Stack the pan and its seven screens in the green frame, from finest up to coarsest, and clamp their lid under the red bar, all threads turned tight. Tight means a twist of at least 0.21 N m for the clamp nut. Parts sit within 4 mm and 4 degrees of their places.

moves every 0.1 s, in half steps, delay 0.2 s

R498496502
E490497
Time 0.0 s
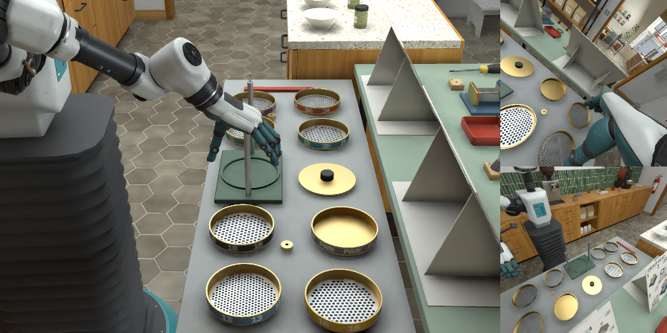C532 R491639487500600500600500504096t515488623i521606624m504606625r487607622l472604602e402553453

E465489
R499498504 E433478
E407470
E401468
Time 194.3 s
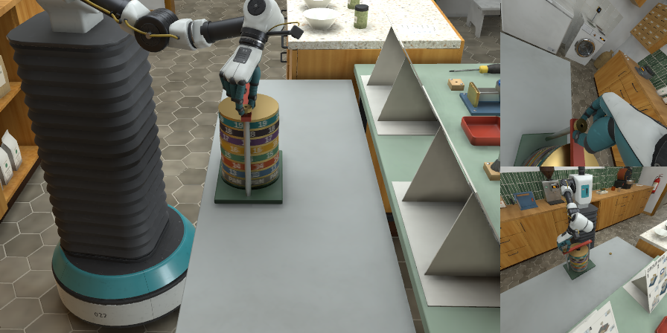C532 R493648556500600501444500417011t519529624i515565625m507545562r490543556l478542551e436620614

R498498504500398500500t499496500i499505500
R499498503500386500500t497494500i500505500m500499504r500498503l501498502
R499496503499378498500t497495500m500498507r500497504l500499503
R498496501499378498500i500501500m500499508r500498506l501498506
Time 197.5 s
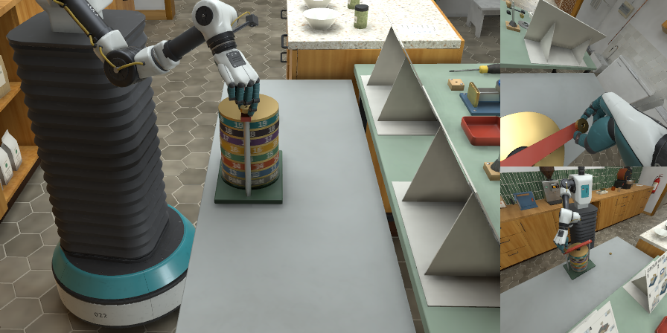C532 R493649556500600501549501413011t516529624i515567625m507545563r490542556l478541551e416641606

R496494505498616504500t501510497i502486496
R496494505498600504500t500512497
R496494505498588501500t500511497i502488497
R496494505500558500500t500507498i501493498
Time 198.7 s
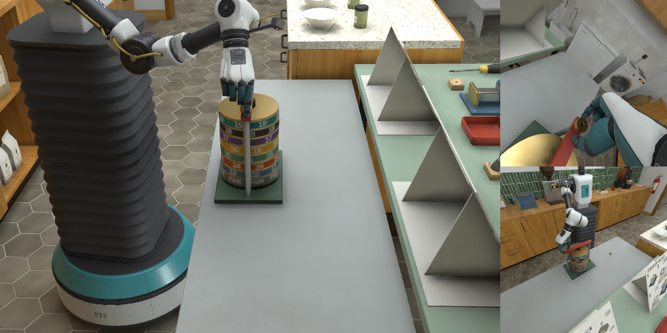C532 R492649557499600500518501402021t516522625i515572626m507544567r490542558l478540553e425635613

R499496503499378498500l500500502
R498496504502378499500r500499503
R498494504502378499500r500500502l500500502
R497494502502378499500
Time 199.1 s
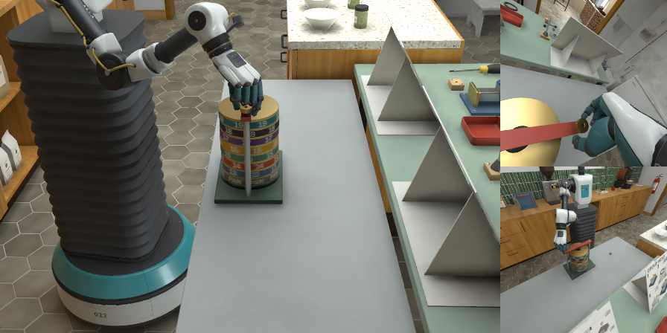C532 R493649557499600499584500446021t515522625i515572626m507544573r490540565l478539557e411641601

R498496501502380499500l501500502
R498496501503382501500
R499496503504390500500t500505500i500494500
R499494503503408498500
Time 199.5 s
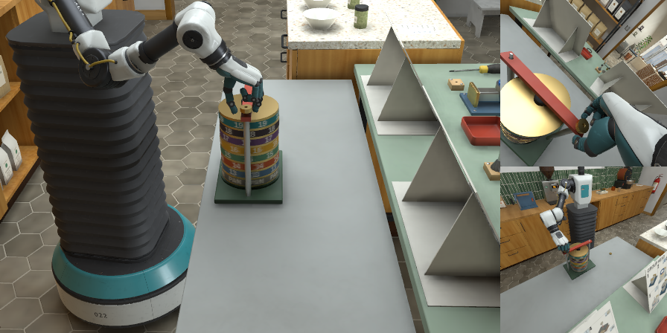C532 R492649557499600498597501524021t515522625i515572626m507544574r490540566l478539559e406634586

R499494503502426499500t500505500i500494500
R497494502500438500500t500502499i500497499
R497494502500448500500t500511497i501488497m500500498r500500498l500500499
R496494505500486500500t501517495i503482494m500500497r500500497l501500497
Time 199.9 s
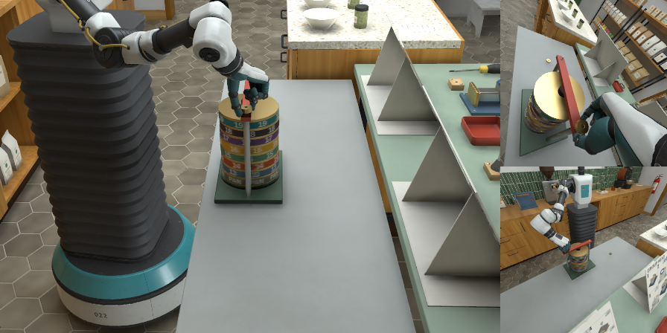C532 R493649556500600500567500574014t516526625i515567626m507544574r490540567l479539559e417620584

R496494505498526501500t501518495i503481494m500500497
R495496503497554499500i503483494m500500497r500500497l501501497
R495494503499562498500t502519494i503483494m500500497r500500497
R497494502500578500500t503520494i503481493m500500497l500500498
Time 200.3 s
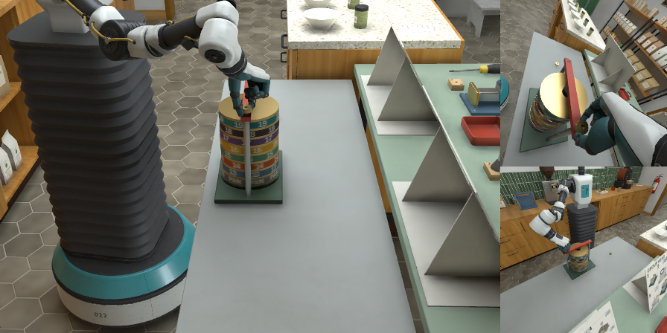C532 R493649556500600499564501576012t515528624i515564625m507544571r490540564l479539557e421615585

R497496502500596500500t504520494i503480493m500500497r500500497l500500498
R498496504500612500500t504519494m500500497l500500498
R498494504499620498500t504518495i503481494m500500497r500501497l500501498
R498494504499624498500t504516495i503482494m500500497r500501497l500501498
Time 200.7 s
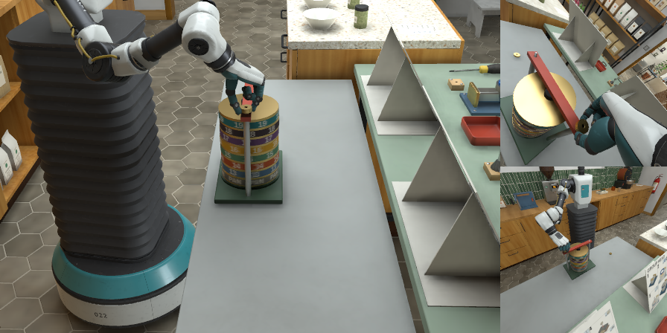C532 R493649556499600499595501532011t514529624i515565625m507544567r490540560l479540554e409629584

R498494504499624498500t504515496m500501498
R498496504500624500500t503514496i501483495r500501498l500501499
R498496504498624501500t503513496i501484495m500501499l500501499
R498494504499624503500r500501499
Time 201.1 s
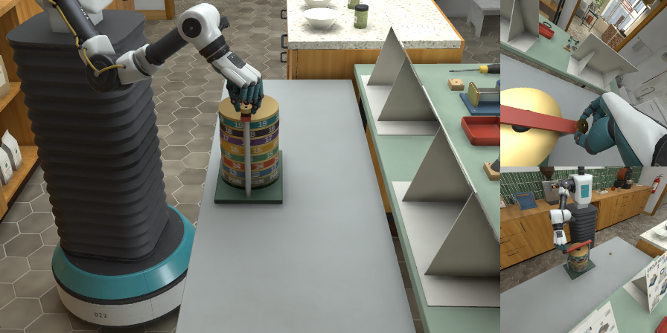C532 R493649556500600500588500452011t515529624i517566626m507544563r490541557l478541552e407640594

R496494505499624503500t501512497i502485496r500501499
R498494504499624503500t501511497
R496494505498624504500
R496494505498612504500t500510497i502486496
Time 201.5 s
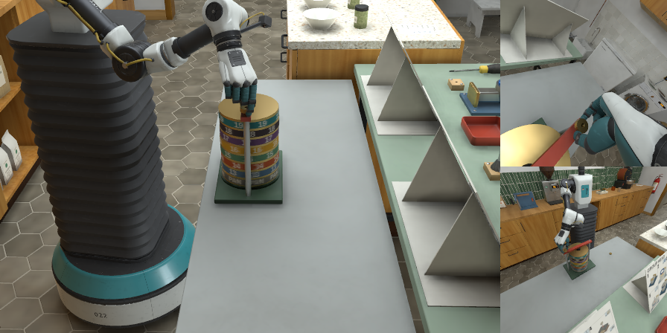C532 R493649556500600501534501406011t516529624i515566626m507545563r490542556l478542551e420639610

R496494505498596501500i502487496
R496494505498584501500
R496494505498562501500i502487496
R496494505501532502500t500514496i502485495
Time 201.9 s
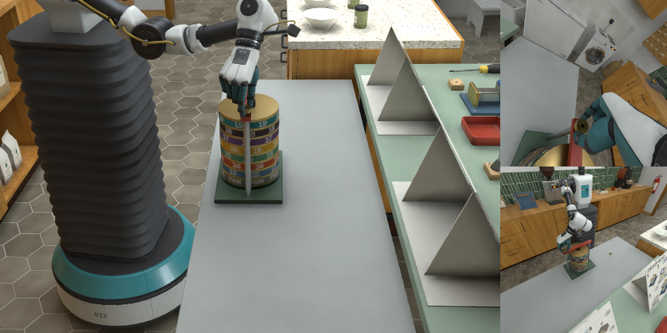C532 R493649556500600501455501411012t517528624i515565625m507545563r490543556l478542551e433625614

Rt500517495i503483494
Rt500518495i503482494
Rt500519494i503482494
R497494507498492501500t500514496i502487496
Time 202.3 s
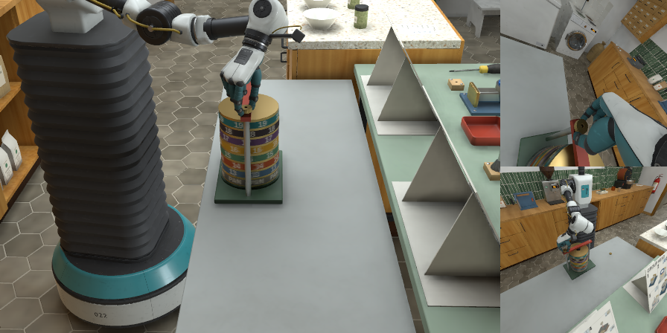C532 R493649556500600501437501422012t517528624i515564625m507545563r490543556l478542551e438615613

R499494505498466501500t500504499i500496499
R497494507500438500500t500499500i500501500
R496494505500418500500t499496500i500503500
R498494504500400500500t499495500i500503500
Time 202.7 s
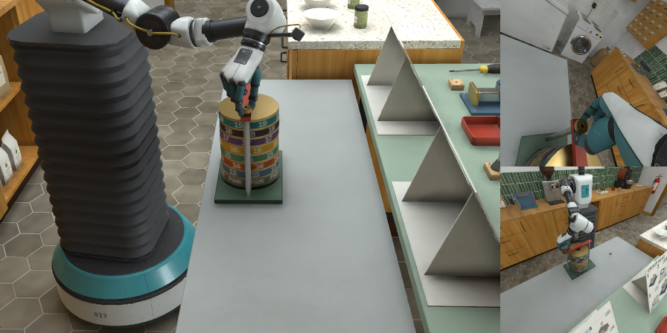C532 R493649556499600500448500415013t517528624i515566625m507545563r490543556l478542551e437618614

R499496503500386500500
R498498501500380500500
R498498501499378498500i501500500
R498496501499378498500
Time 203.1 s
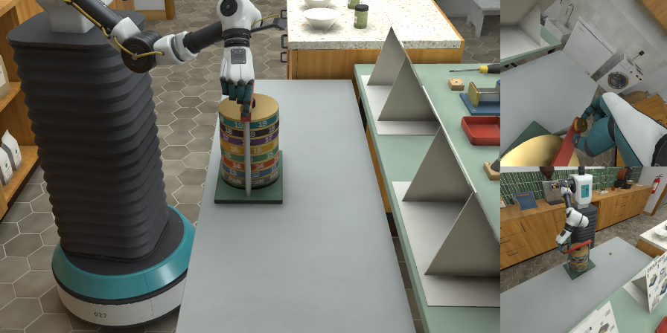C532 R492649557499600501514501401019t516523624i515570625m507545563r490543556l478542551e426634613

R497496502500378500500m500499504r500500503l500499503
R498496504500378500500t499499500i499501500m500499506
R498496504502376499500i499501500m500499507r500499503
R499496503502376499500m499500505r500497504l501498503
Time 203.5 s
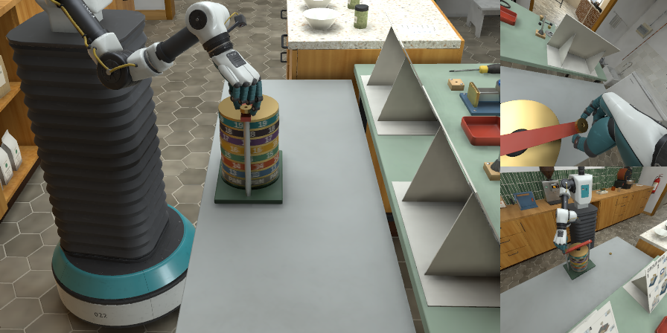C532 R492649556499600499582501442019t516523624i516570625m507544565r490542557l478541552e412641602

R498496501502378499500m499500504r500498504l501498503
R498494501502382499500r500498503l500500502
R498494501503388501500t499504500i500495500m500500503r500500504l500500504
R498494501503406501500
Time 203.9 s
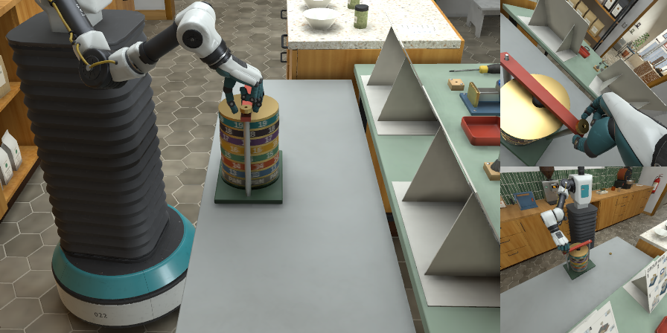C532 R492649557500600498598501521020t516522624i515571625m506544572r490540562l479539556e406634587

R498496504502424499500i500494500
R497496502502436499500t500503501
R497494502500444500500
R498494504500476500500t500502500i500495499
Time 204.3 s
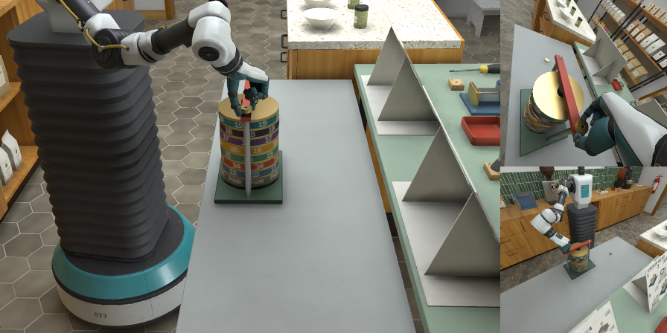C532 R493649556500600499569500573015t515526624i515567626m506544574r490540566l478539559e416621584

R496496505498520501500t501515495i503482494m500500498r500501498l501500498
R495496503500550500500t502526491i504474490m500500497r500500497
R494496501500560500500t502521493i503480493m500500497l501500497
R497494502500574500500t504516495i503483495m500500497r500500497
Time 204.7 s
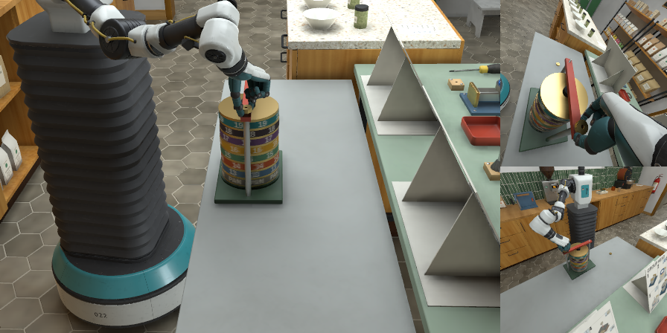C532 R493649557500600499563501577012t514527624i515564625m506544573r490540565l479539558e421615585

R497494502500594500500t504514496i503485495m500500497r500500497l501500497
R498494504500610500500t503513496i502485495m500500497r500500497
R498496504499618498500t503511497i502486496m500500497r500500497l500500498
R498496504497622499500m500500497r500500497l500500498
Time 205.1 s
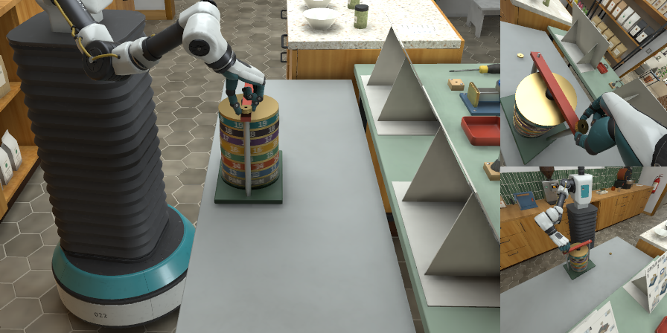C532 R493649556500600500594500535011t514528624i516565625m506544569r491540561l479539555e409628584

R498494504498624501500m500500497
R498494504500626500500m500500497r499501498l500501498
R498494504500626500500
R495496503498626501500
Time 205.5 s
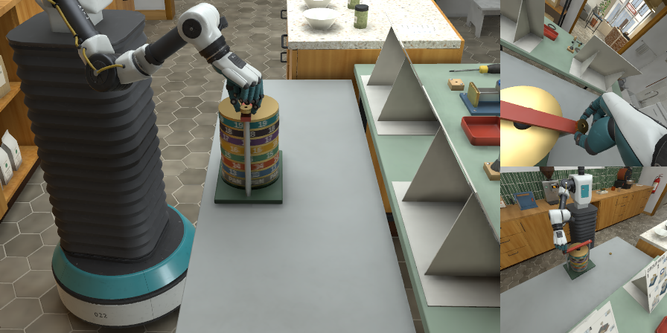C532 R493649556500600500590501457011t514529624i515566626m507544565r491540558l479539553e407639593

R496494505498624504500m500501499r500502499l500501499
R496494505498624504500
R498494504498624501500t501512497i502484495l500501499
R496494505498616501500i502483495r500501499
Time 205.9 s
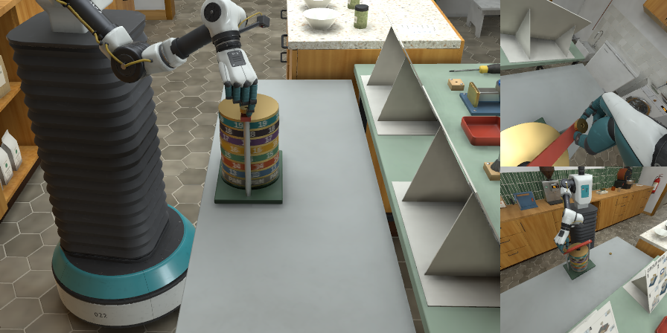C532 R493649556500600501538501408011t516529624i516566626m507544563r490541557l479540552e419639609

R496494505498602501500i502484495
R497494507499586503500
R497494507499554503500t500507498i501491498
R497494507500496500500t500501500i500499500
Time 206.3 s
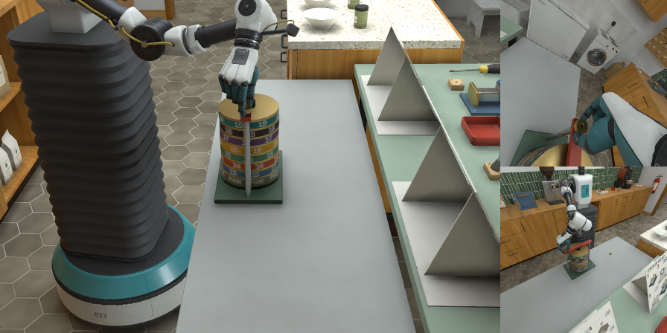C532 R493649556500600501458501409012t516528624i516565625m507545563r490543556l478541551e433626614

R497494507500446500500t500498500i500502500
R496496505500414500500t500496500i500504500
R498496504500396500500t499495500i500504500
R498496501500384500500t500497500
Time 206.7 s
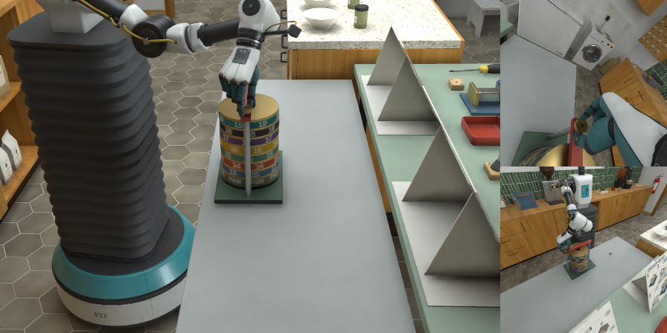C532 R492649557500600501464500407015t516527624i515568626m507545563r490543556l478541551e434623614

R498496501500380500500
R498496501499378498500m500499503r500499502l500499501
R499496503499378498500t499499500m500499506r500499504l500499503
R499496503499378498500m500500506r500497505l501497504
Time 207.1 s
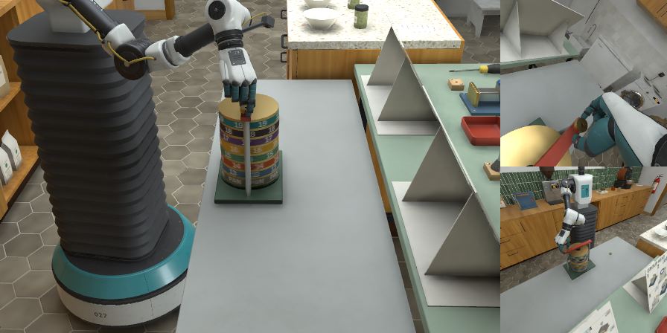C532 R492649557499600500539501408020t516523624i515571626m507545563r490543556l478541551e421638611

R499496503500378500500m500500506r500499506l501499506
R497496502502376499500m500500505l500500504
R497494502503376501500m500499504r500500504l500500502
R497494502502380499500m500500502l500500502
